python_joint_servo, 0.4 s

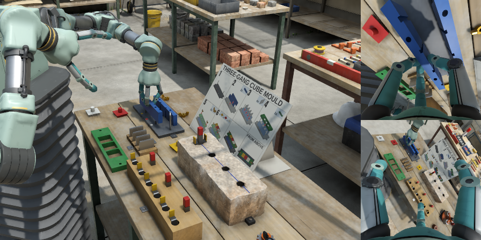R joints 69 35 -19 136 -114 110 -107, 358 -68 467, 19 79 -58, 97 -23 2, 142, tips 0 -82 147, 71 41 147, -71 41 147. L joints 26 77 -40 112 -133 100 39, 345 442 91, -7 -6 -100, 76 64 -9, 9, tips 0 23 147, 5 -5 146, -5 -5 146. Torso joints 455. Base. Camera 833 -959 831, -21 85 -49, 97 24 0
right.servo_j([1.205, 0.614, -0.340, 2.380, -1.983, 1.914, -1.872])
right.gripper.move(0.142)
right.move_thumb(0.000, -0.082, 0.147)
right.move_index(0.071, 0.041, 0.147)
right.move_middle(-0.071, 0.041, 0.147)
left.servo_j([0.449, 1.336, -0.705, 1.950, -2.321, 1.750, 0.677])
left.gripper.move(0.009)
left.move_thumb(0.000, 0.023, 0.147)
left.move_index(0.005, -0.005, 0.146)
left.move_middle(-0.005, -0.005, 0.146)
torso.move(0.455)
base.move(0.000, 0.000, 0.000)

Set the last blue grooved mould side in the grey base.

right.servo_j([1.205, 0.614, -0.339, 2.380, -1.982, 1.914, -1.872])
left.servo_j([0.429, 1.339, -0.703, 1.968, -2.334, 1.724, 0.706])
left.gripper.move(0.022)
left.move_thumb(0.000, -0.005, 0.131)
left.move_index(-0.023, 0.013, 0.120)
left.move_middle(0.022, 0.013, 0.120)
